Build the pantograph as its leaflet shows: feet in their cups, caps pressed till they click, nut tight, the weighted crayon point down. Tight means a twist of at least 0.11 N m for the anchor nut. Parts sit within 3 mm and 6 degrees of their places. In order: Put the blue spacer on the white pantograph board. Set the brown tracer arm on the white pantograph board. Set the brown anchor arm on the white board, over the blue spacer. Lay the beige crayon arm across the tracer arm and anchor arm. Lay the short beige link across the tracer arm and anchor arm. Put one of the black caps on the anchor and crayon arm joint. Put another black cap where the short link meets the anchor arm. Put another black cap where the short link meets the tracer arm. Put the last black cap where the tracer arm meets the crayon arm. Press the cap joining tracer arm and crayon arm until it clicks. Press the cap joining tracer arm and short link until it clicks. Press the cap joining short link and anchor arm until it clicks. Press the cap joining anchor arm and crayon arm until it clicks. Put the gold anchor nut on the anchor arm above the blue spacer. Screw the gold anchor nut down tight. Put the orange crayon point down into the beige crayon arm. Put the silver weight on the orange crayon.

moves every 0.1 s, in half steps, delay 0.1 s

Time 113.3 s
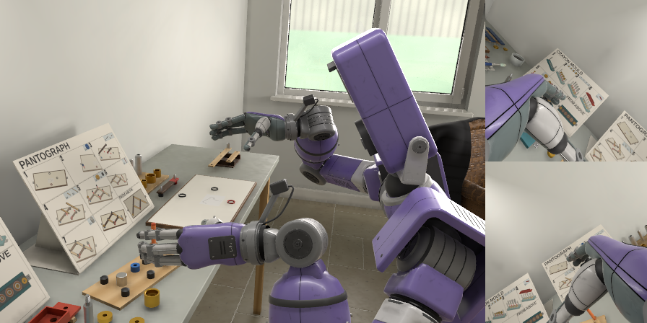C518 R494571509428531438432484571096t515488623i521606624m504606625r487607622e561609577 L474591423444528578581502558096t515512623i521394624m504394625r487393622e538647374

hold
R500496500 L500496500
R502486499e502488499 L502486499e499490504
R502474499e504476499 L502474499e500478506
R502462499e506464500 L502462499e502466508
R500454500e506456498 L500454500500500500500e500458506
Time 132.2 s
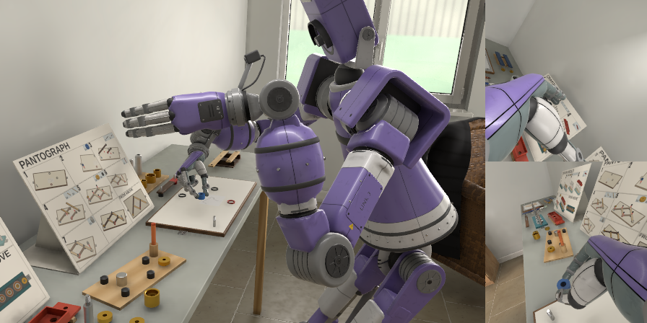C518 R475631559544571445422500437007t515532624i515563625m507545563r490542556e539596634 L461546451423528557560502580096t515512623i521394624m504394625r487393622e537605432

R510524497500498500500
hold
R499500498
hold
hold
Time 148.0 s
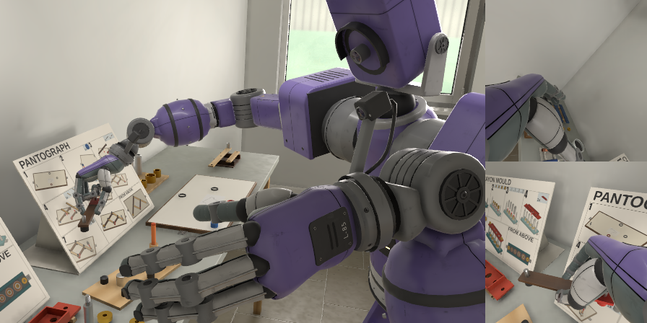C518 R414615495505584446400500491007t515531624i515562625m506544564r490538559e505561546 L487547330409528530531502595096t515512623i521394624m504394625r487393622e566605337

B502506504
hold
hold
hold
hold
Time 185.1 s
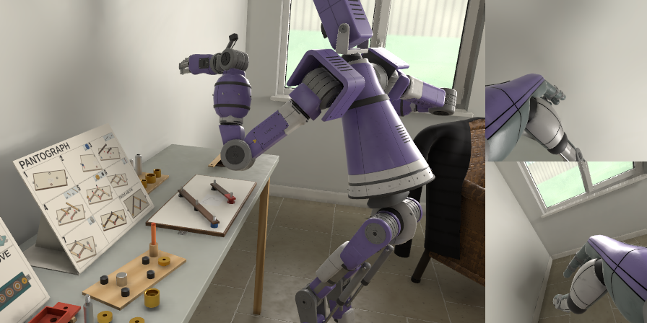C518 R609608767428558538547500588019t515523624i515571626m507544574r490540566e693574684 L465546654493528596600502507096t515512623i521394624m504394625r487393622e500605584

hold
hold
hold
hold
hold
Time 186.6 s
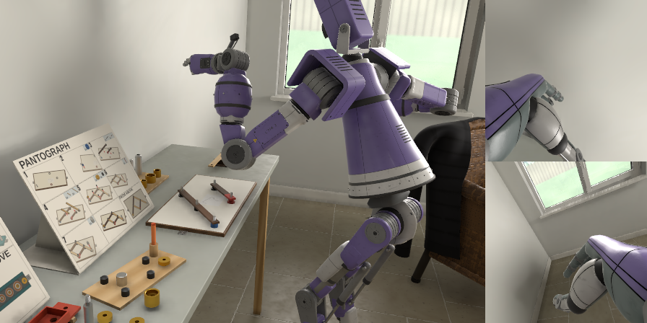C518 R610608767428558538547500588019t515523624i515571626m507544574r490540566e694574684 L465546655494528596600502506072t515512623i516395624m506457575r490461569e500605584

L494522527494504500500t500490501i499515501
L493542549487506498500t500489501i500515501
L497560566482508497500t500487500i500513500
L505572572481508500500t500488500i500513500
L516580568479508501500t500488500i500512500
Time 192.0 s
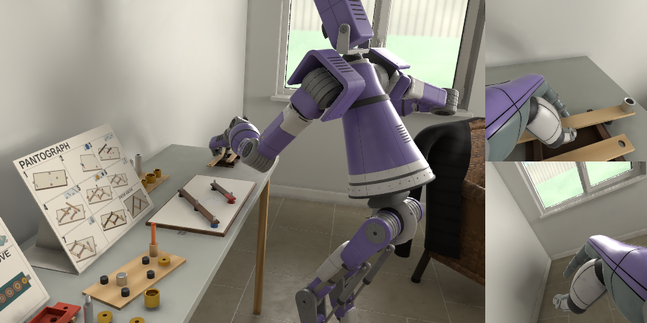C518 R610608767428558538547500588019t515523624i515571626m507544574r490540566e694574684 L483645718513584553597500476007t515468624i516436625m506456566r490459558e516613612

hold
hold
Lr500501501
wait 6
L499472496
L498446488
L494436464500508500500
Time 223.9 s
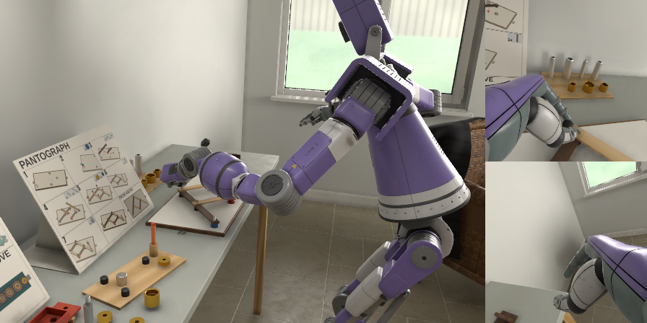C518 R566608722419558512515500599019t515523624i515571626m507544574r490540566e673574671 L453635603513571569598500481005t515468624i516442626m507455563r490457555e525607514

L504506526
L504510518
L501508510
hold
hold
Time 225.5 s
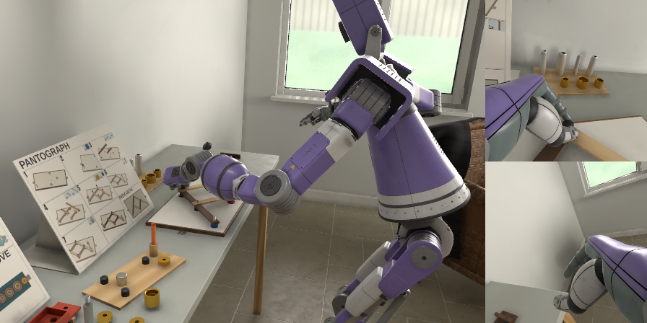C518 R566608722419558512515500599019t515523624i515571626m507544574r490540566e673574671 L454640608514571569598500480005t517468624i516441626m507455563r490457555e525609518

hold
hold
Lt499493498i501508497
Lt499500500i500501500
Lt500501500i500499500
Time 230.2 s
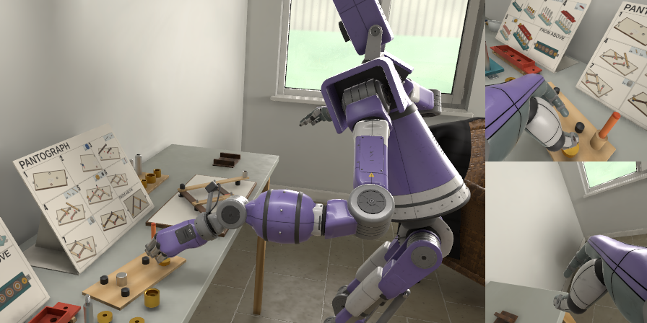C518 R566608722419558512515500599019t515523624i515571626m507544574r490540566e673574671 L454638494455570555578500563017t515476624i515431625m506457574r490459566e569600472

hold
hold
L487514506
L472526511
L466534518497500499500
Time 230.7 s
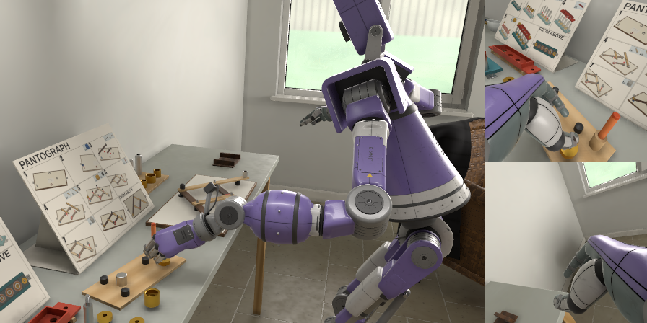C518 R567608722419558512515500599019t515523624i515571626m507544574r490540566e673574671 L452641496456570555578500563017t515476624i515431625m506457574r490459566e566601473

L466534519
L475532519
L482526516
L490516509
hold
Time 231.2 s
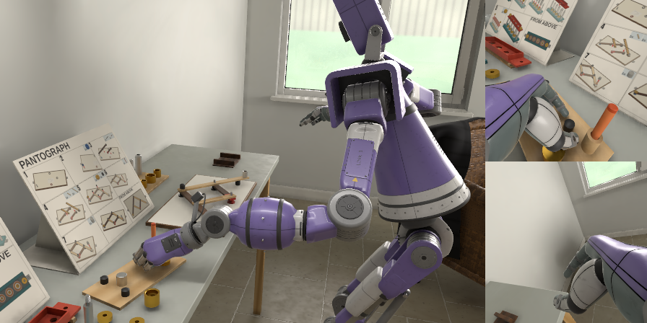C518 R566608722419558512515500599019t515523624i515571626m507544574r490540566e673574671 L446648500456571555578500563017t515476624i515431625m506457574r490459566e560605479

L500500500
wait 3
Lt500495500i500505500
hold
Lt500495500i500505500
Lt500495500i501505500
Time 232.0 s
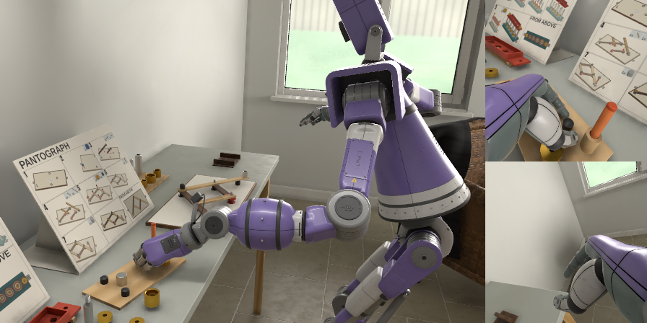C518 R566608722419558512515500599019t515523624i515571626m507544574r490540566e673574671 L446648500456571554578500563011t515472624i515435625m506457574r490459566e560605479

Li501505500
Lt500495500i501505500
Lt500499499i500502499
Lt500494498i500506498m500500499r500500499
Lt500488496i501511496m500500497r500500497
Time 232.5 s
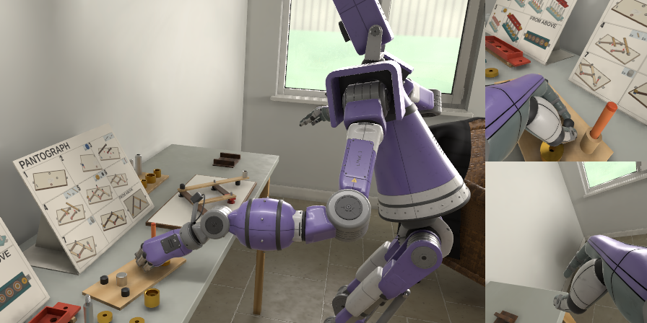C518 R566608722419558512515500599019t515523624i515571626m507544574r490540566e673574671 L446648500456571554578500563006t515469625i516439625m506457574r490459566e560605479

Lt501485496i502513496
Lm500500497r500500497
Li502513496m500500497r500500497
L500486500m500500497
L503462501i502514495m500500497r500500497
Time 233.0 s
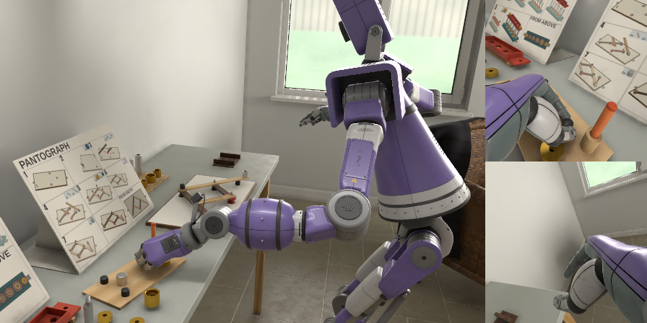C518 R566608722419558512515500599019t515523624i515571626m507544574r490540566e673574671 L446648500456571554578500563004t515467624i516439625m507456569r490459561e560605479

L513442506500504500500
L528432516500510500500m500500497r500499497
L539434523500514500500
L545438527500518500500m500500497r500499498e529456461
L545446529502518499500e528458463
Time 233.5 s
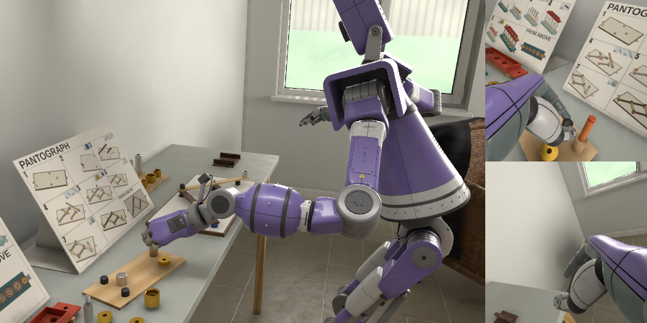C518 R566608722419558512515500599019t515523624i515571626m507544574r490540566e673574671 L452633503460571557582500557004t515467624i516440625m507456565r490458558e566598471

L547446533502518499500i502513496m500499498r500499498e528464470
L552446542502518499500e529470478
L552444555500520500500
L548450570500522500500
L541462586500524500500
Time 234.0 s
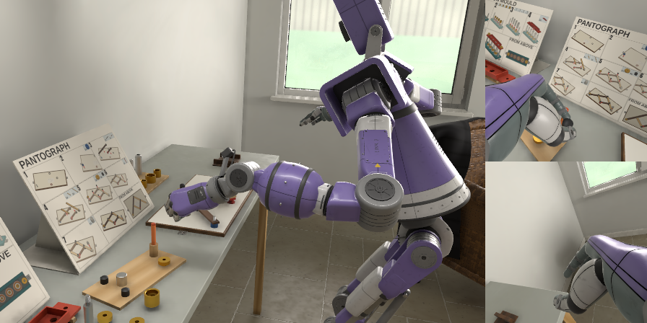C518 R567608722419558512515500599019t515523624i515571626m507544574r490540566e673574671 L465618515470571563590500543004t515467624i515440625m507455563r490457555e572591466

L532474597502524499500
L521488603502522499500
L511500604500522500500e447496505
L503514606500524500500
L496530602500524500500
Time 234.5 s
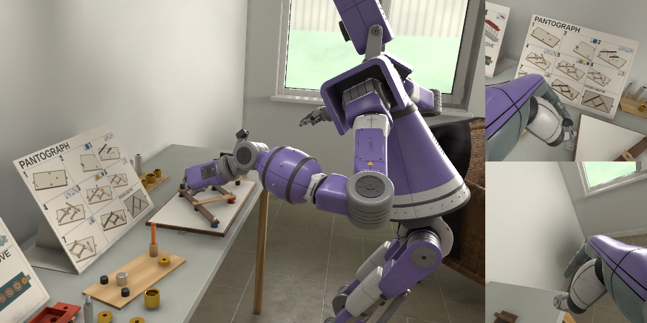C518 R566608722419558512515500599019t515523624i515571626m507544574r490540566e673574671 L472614541483571568597500524004t515467624i515440625m507455563r490457555e561590467

L487544597502522499500
L482554588502522499500
L479562585500522500500
L483566577500520500500
L488562561501514502500
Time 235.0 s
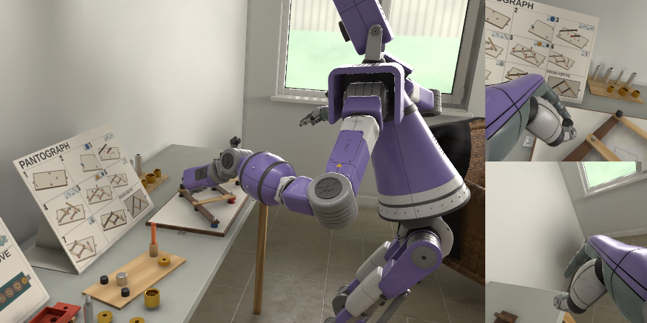C518 R566608722419558512515500599019t515523624i515571626m507544574r490540566e673574671 L470627565498571570600500503004t515467624i515440625m507455563r490457555e547599479

L493546538503508501500
L497522516
L499506504500500500500
hold
hold
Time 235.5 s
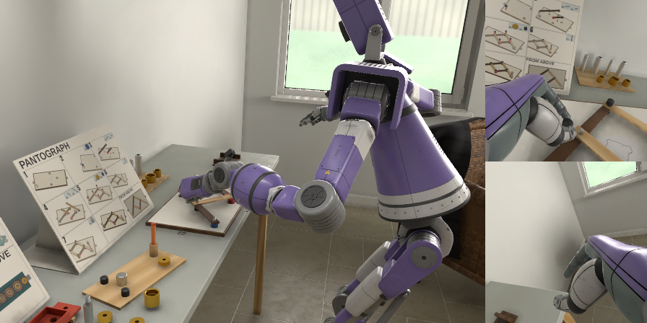C518 R566608722419558512515500599019t515523624i515571626m507544574r490540566e673574671 L469635572501571571600500498004t515467624i515440625m507455563r490457555e545603483

L500500513
L502500525
L502500533
L500500534
L502508527
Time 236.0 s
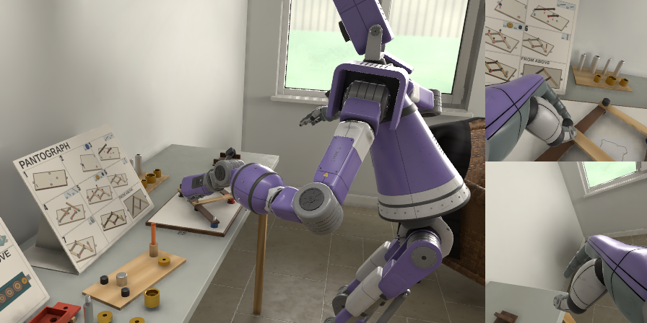C518 R566608722419558512515500599019t515523624i515571626m507544574r490540566e673574671 L469635577501571571600500498004t515467624i515440625m507455563r490457555e544607488

L501514516
L501510508
hold
hold
hold
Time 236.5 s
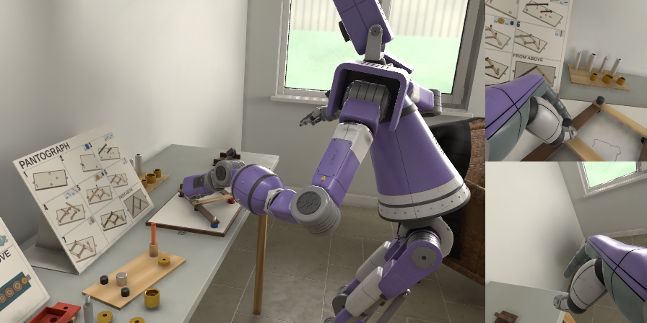C518 R566608722419558512515500599019t515523624i515571626m507544574r490540566e673574671 L469637580501571571600500498004t515467624i515440625m507455563r490457555e545609491

L499502498
L499506498
L500508500
L500510500
L500510500
L500510500
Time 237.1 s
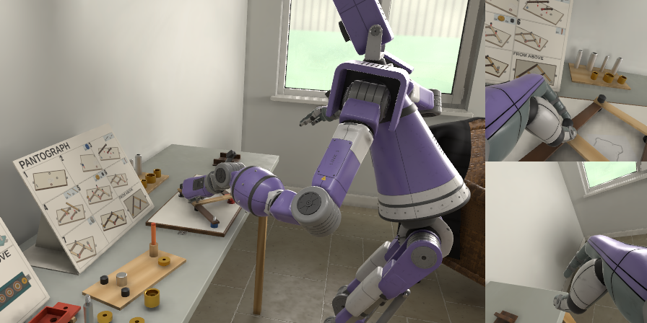C518 R566608722419558512515500599019t515523624i515571626m507544574r490540566e673574671 L469639580501571571600500498004t515467624i515440625m507455563r490457555e545609491

L500510500
L500510500
L500506500
L500504500
hold
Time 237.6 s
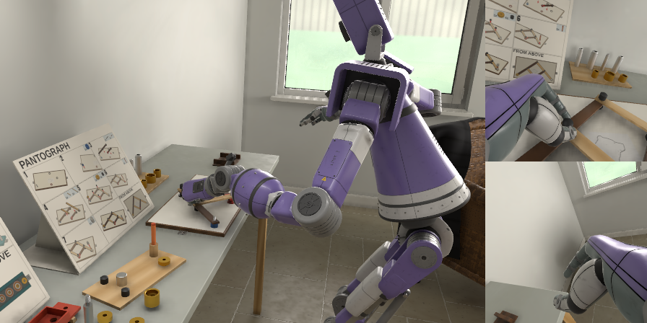C518 R566608722419558512515500599019t515523624i515571626m507544574r490540566e673574671 L469640580501571571600500498004t516467624i516440625m507455563r490457555e545609491

hold
Lt501490497i501510497
Lt500497499i500503499
Lt500501500i500499500
Lt500501500i500499500
Lt500502500i500498500
Lt500502500i500498500
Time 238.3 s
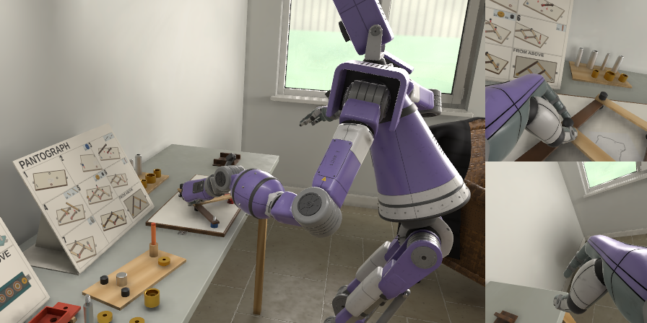C518 R566608722419558512515500599019t515523624i515571626m507544574r490540566e673574671 L469641580501571571600500498007t516469624i515437625m507455563r490457555e545609491

Lt499506500i499494500m500500502r500501502
Lt499509500i500494500m500501505r500501505
Lt498509500m500501504r500501505
Lt498507500i500498500m499501507r500501506
L499496498t499503500m499500506r500501505
L499476490t500499500m500500502r500501504
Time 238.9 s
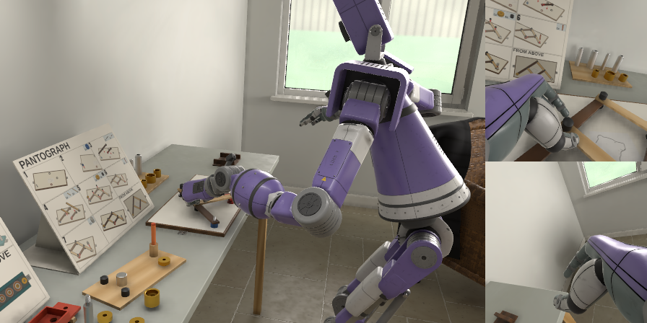C518 R566608722419558512515500599019t515523624i515571626m507544574r490540566e673574671 L469641580501571571600500498020t515479624i515431626m506457570r490459562e545609491

L498454473t500497500m500500502r500500503
L490444449497492499500m500500502
L482448426494484500500r500500501
L478458413492480501500
L473466406491478499500
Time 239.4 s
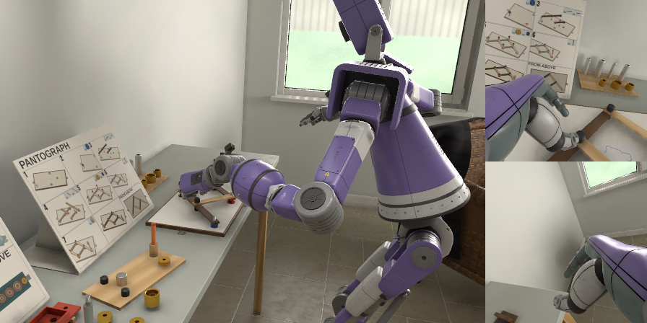C518 R566608722419558512515500599019t515523624i515571626m507544574r490540566e673574671 L466629568496573568600500506017t515476624i515430626m506457574r490460566e546601481

L473474404493476498500
L469478399493476498500e513456458
L471484400491476499500e513456462
L470486401491476499500
L469490399493476498500
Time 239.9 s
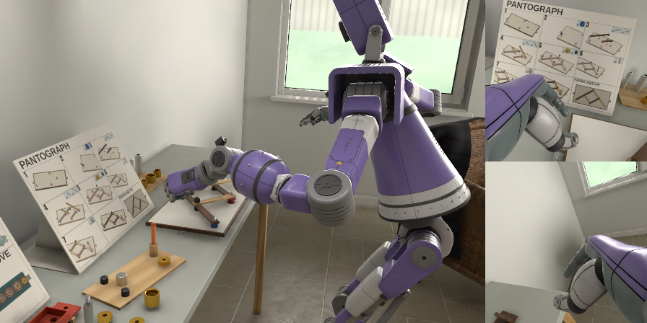C518 R566608722419558512515500599019t515523624i515571626m507544574r490540566e673574671 L458623542483577561596500527017t515476624i515430626m506457574r490460566e550590471

L470494401492478496500
L469494399491476497500
L469494399491476497500
L471496398492476496500
L470496401492476496500
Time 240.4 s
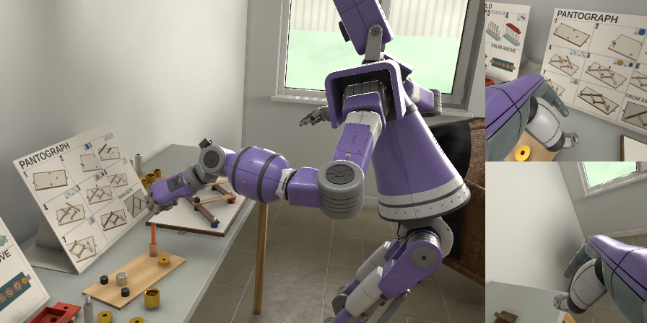C518 R566608722419558512515500599019t515523624i515571626m507544574r490540566e673574671 L450622515473582551589500546017t515476624i515430626m506457574r490460566e552585467

L470500401492476496500e494482494
L468502397492476496500e490480495
L469508399492476496500e487484498
L467514399492476496500e480486502
L466530410494476494500
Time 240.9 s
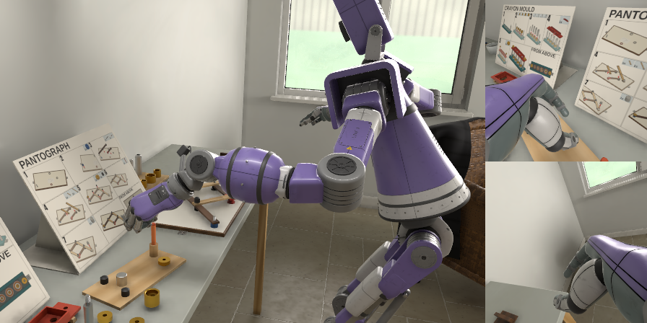C518 R566608722419558512515500599019t515523624i515571626m507544574r490540566e673574671 L441622488467586540577500564017t515476624i515430626m506457574r490460566e549581466

L466542423494476496500
L470556453494482496500
L478560484495488497500
L488538502497494499500
L496516506
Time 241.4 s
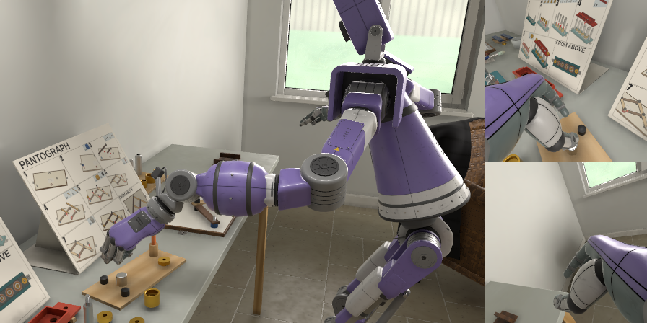C518 R566608722419558512515500599019t515523624i515571626m507544574r490540566e673574671 L434635475465588531566500575017t515476624i515430626m506457574r490460566e542586472

hold
hold
L489516499
L477532501
L472542505
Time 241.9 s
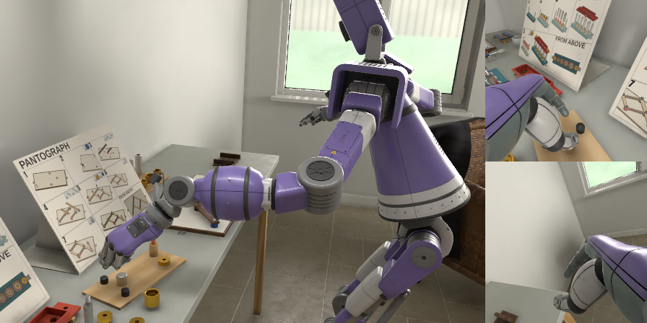C518 R567608722419558512515500599019t515523624i515571626m507544574r490540566e673574671 L432638475465588531566500575017t515476624i515430626m506457574r490460566e540588475

L473544507
L480540509
L486530509
L492518507
hold
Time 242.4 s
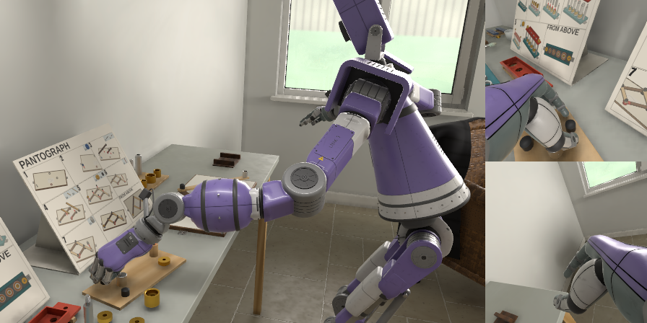C518 R566608722419558512515500599019t515523624i515571626m507544574r490540566e673574671 L427647477465588531566500575017t515476624i515430626m506457574r490460566e534593483

hold
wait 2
Lt500498500i500503500
Lt500496500i500505500
Lt500496500i500506500
Lt500496500i500506500
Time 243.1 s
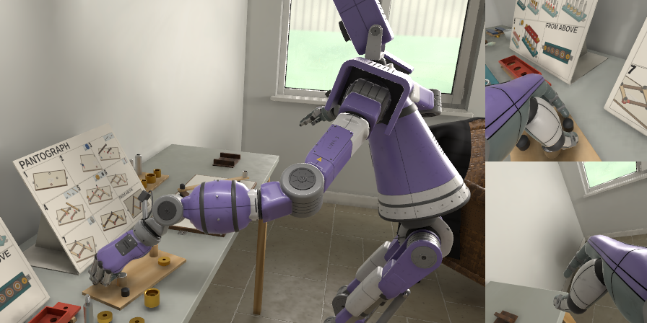C518 R566608722419558512515500599019t515523624i515571626m507544574r490540566e673574671 L427647477465588531566500575013t515473624i515434626m506457574r490460566e534593483

Lt500496500i500506500
Lt500496500i500506500
Lt500496500i501506500
Lt500498500i501504499
L500502500t501492498i502509497m500500498r500500498
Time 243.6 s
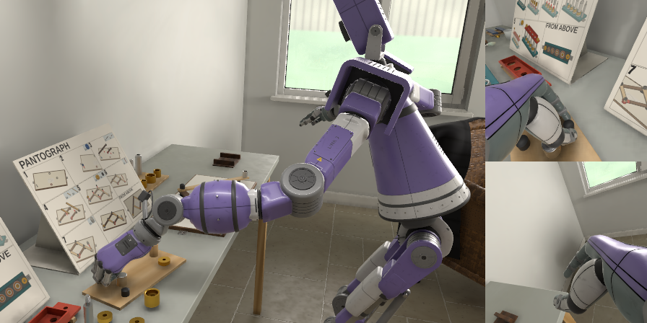C518 R566608722419558512515500599019t515523624i515571626m507544574r490540566e673574671 L427647477465588531566500575007t515470625i516440626m506457574r490460566e534593483

Lt501487496i502513495m500500497r500500497
Lt501485495i502513495m500500497r500500497
Lt501484495i502515495m500500497r500500497
L500496500t501487496i502513496m500500497r500500497
L501474502t501492498i501509497m500500497r500500497
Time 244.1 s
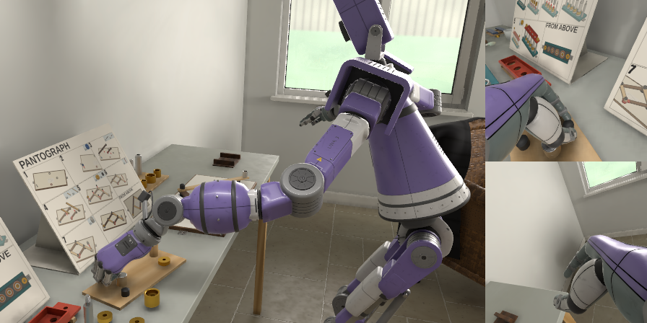C518 R566608722419558512515500599019t515523624i515571626m507544574r490540566e673574671 L427647477465588531566500575005t515468624i516441626m506457570r490460562e534593483

L504450507t501493499i501508498m500500497r500499497
L516436529501510502500m500500497
L528436554500522500500t501492498i501507498r500499498
L538440572500530500500t501491497i501508497m500499498r500499499e531460452
L539450575500530500500t501490497i501510497m500499498r500499499
